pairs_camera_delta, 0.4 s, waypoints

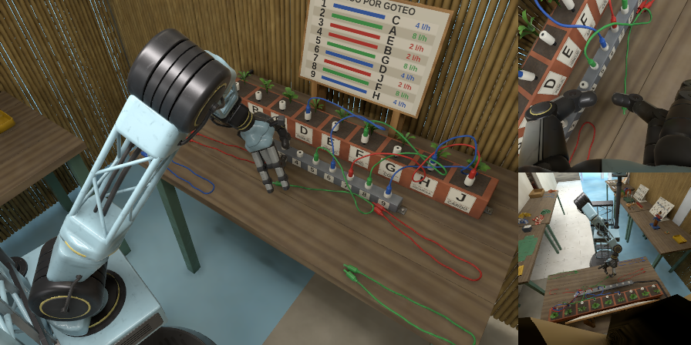R 82 -60 1212, 65 44 62, -17 88 -45, 22, tips 0 -24 158, 30 125 157, 0 21 160, -30 123 159. Base. Camera 953, -6 -69 -72

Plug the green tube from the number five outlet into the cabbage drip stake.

position x=-5 y=+45 z=+6 rotation rx=-9.4 ry=-19.5 rz=+20.4 grip=+1 thumb thumb_x=+0 thumb_y=+0 thumb_z=+0 index index_x=+0 index_y=+0 index_z=+0 middle middle_x=+0 middle_y=+0 middle_z=+0 ring ring_x=+0 ring_y=+2 ring_z=-2 | base forward=+0 left=+0 turn_left=+0.0
